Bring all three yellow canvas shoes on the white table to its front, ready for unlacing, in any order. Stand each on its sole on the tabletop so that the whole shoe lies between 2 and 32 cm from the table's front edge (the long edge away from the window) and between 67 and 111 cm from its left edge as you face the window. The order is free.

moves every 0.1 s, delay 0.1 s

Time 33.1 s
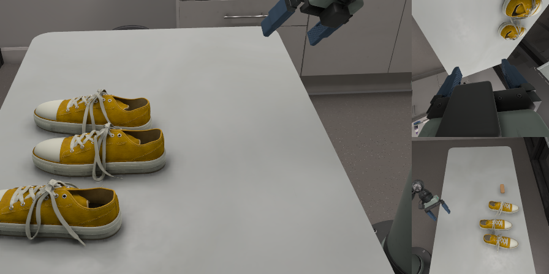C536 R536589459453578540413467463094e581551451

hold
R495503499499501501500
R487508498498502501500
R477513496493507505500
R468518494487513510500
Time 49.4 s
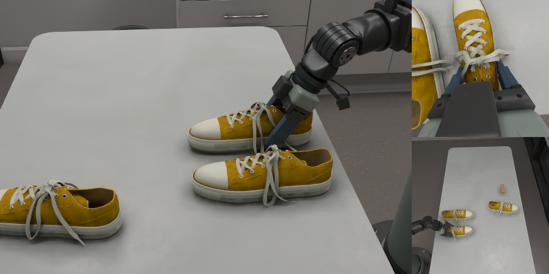C536 R531648464450586495490500600072e582596479

hold
hold
R500500499499500499523
hold
hold
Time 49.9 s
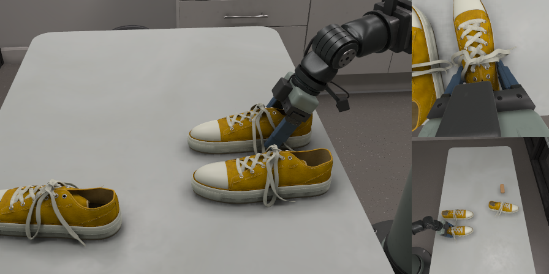C536 R531648464450586495490500600072e582597479

R500500500500499500500
hold
hold
hold
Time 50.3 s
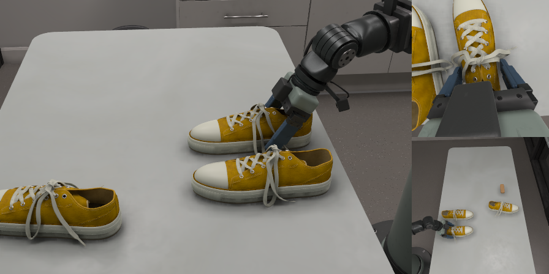C536 R531648464450586495490500599092e582597479

hold
hold
R500490500
R499478500
R498465498
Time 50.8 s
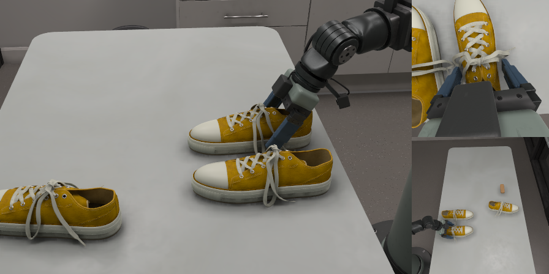C536 R531645464450587495490500599094e582595479

R494456495
R484458487500501501500
R473466478500502502500
R465477471500503503500
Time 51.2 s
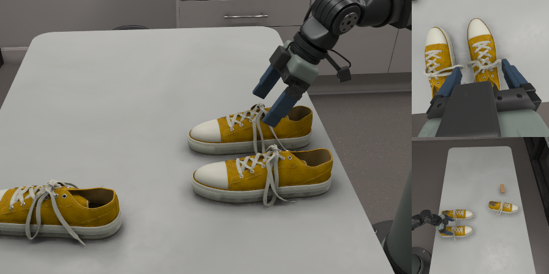C536 R527628460449586495491500600094e579582477

R461486468500503504500
R458493466500503505500
R458497466500504505500
R459500467500504505500
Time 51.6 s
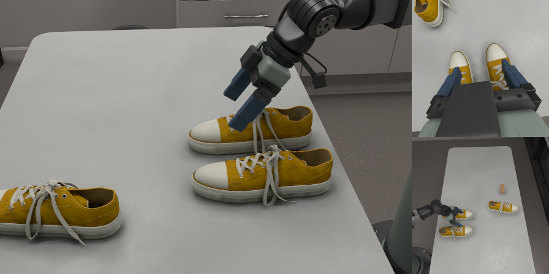C536 R510623446444583498495499600094e565577462

R459500467500503505500
R459500466500503505500
R459500466500504505500
R459501466500504506500
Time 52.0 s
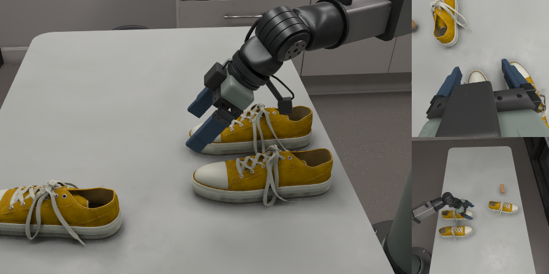C536 R492623431439579501501499600094e550579447

R459501466500503506500
R458502466500503505500
R459502467500503505500
R461503468500503504500
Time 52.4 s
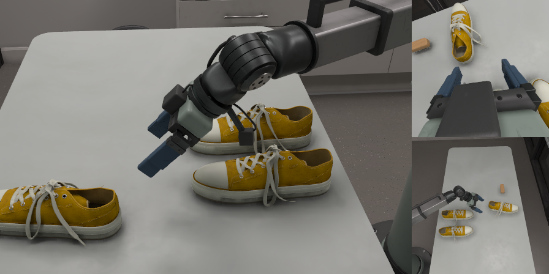C536 R474623416433574505506499600094e535582430

R463504469499502503500
R471504475
R482503484500500501500
R491501492
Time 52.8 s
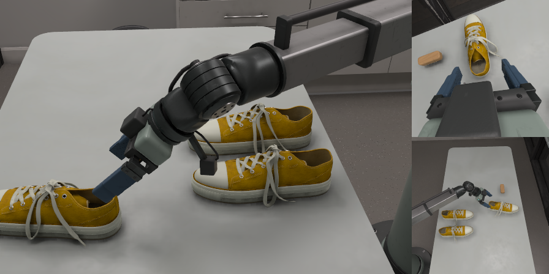C536 R460625404430571506509500600094e520585415

hold
hold
hold
R495506501
R488512501
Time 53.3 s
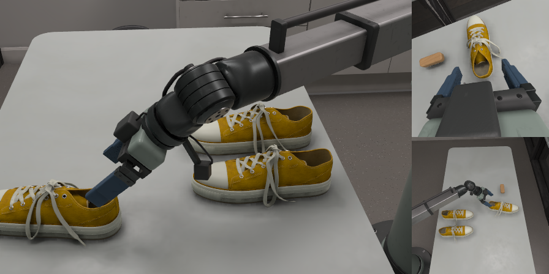C536 R459625403430571506509500600094e519585415

R481518502
R477523502
R474527503
R474526503
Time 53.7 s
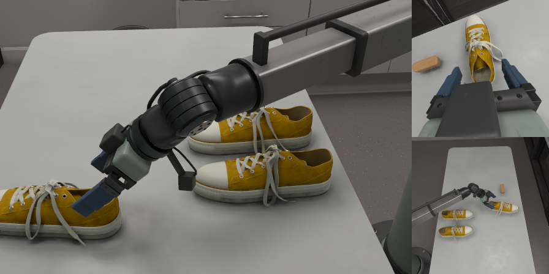C536 R452632404430571506509500600094e512591415

R478521502
R483518501
R487513501
R490510501500500500460
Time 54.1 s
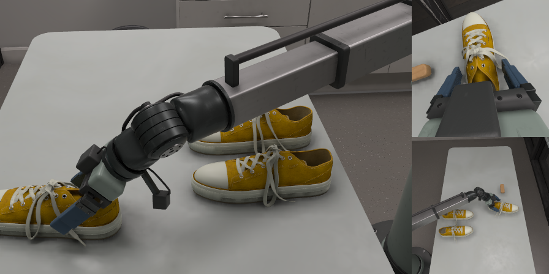C536 R442642404430571506509500600094e503600415

R494506501500500500460
R497503501500500500460
hold
R500501500500500500460
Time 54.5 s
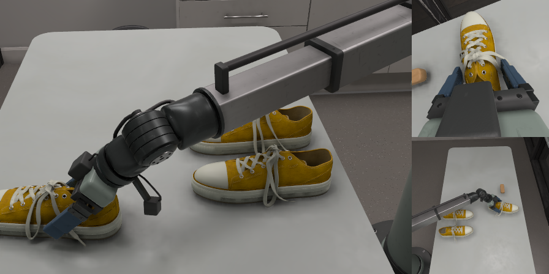C536 R439645405430571506509500600086e500603415

R500500500500500500490
R500500500500500500490
R500500500500500500490
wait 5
R500489500
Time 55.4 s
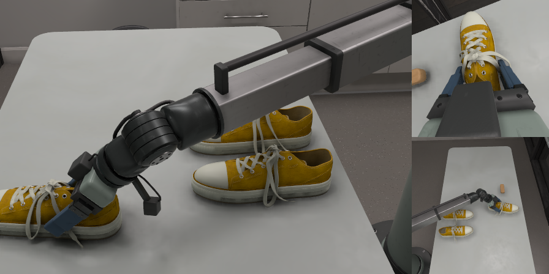C536 R439645405430571506509500600079e500603415

R500478500
R500472500
R500474500
R500484500
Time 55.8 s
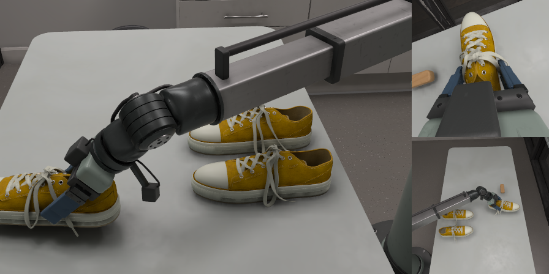C536 R439636405430571506509500600079e500596415

R500493500
hold
hold
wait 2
R509499499
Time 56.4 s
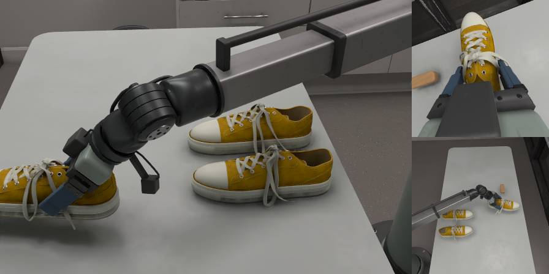C536 R439634405430571506509500600078e500592415

R519499498
R532499497500499501500
R542500496500498501500
R549500496500497500500
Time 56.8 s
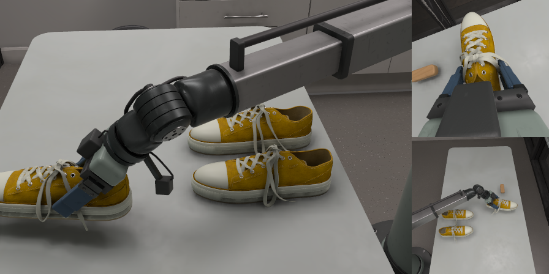C536 R446634404430571506508500600078e507593415

R551499496500497500500
R553499495500497500500
R553499494500497500500
R552500495500496500500
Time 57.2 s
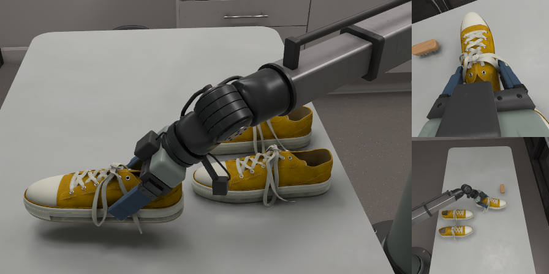C536 R468634402430571503504500600078e528593416

R552500495500496500500
R552499495500496500500
R552499496500497500500
R551500495500497500500
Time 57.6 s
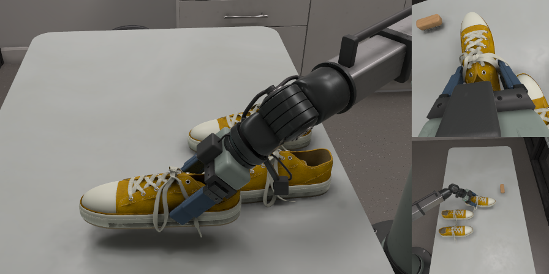C536 R494634400430571498498500600078e555592419

R552501495500496501500
R551502495500496501500
R551504495500497500500
R550508495500498500500
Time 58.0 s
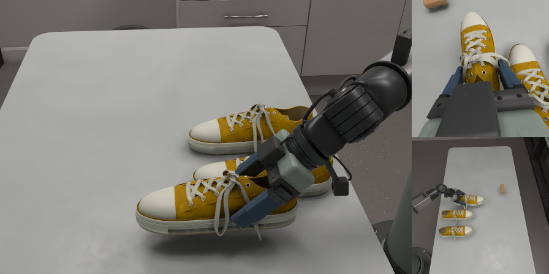C536 R514634399429571495493500600078e571593420

R547512496
R535516498500499500500
R521518498
R510517499
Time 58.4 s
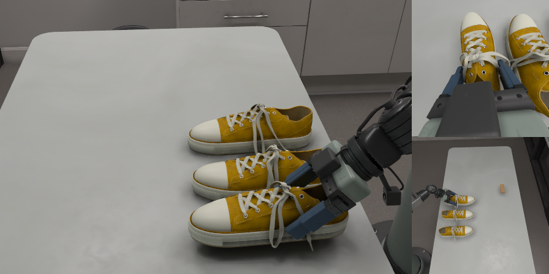C536 R533639397430571494491500600078e588597421

R504513499
R500506500
R500502500
hold
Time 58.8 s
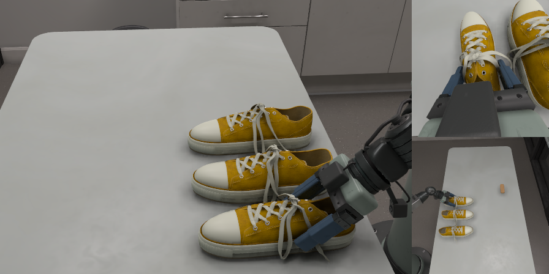C536 R536645397430571494491499600078e591602421

hold
R499501500499500499517
R499500500
R499500500500500500500
hold
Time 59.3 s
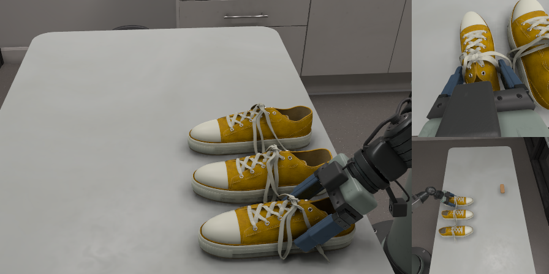C536 R535645397430571494491500600084e591602421

hold
hold
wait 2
R501488500
R501474500
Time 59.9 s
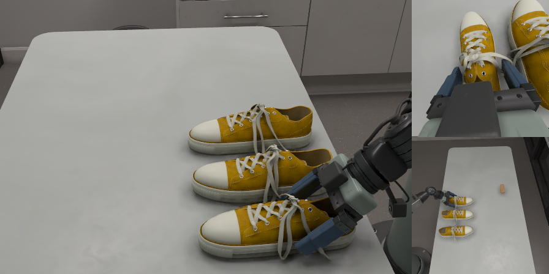C536 R535645397430571494491500600094e590602421

R503460500
R504452500
R507447501
R510447501
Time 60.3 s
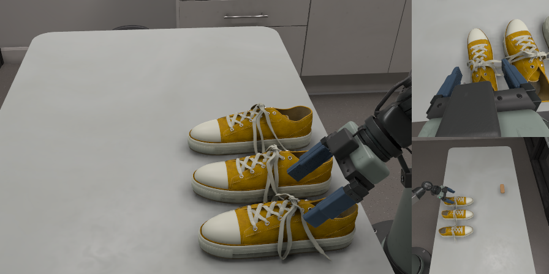C536 R537623397430571494491500600094e592583421

R509459501
R506472501
R503486500
R501495500
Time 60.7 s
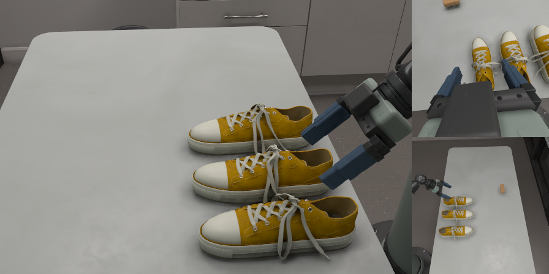C536 R540610398430571494491500600094e595573422

R500500500
hold
hold
hold
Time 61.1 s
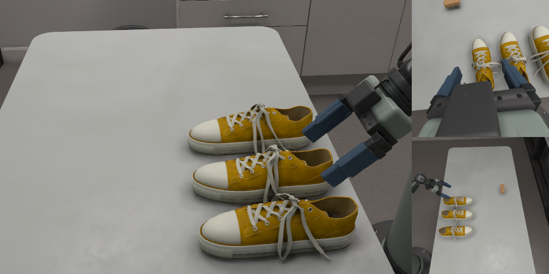C536 R541610398430571494491500600094e595572422

hold
hold
hold
hold
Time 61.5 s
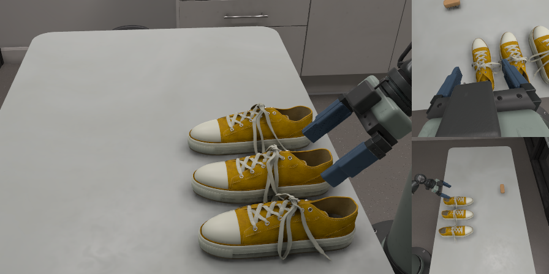C536 R541610398430571494491500600094e595572422

done
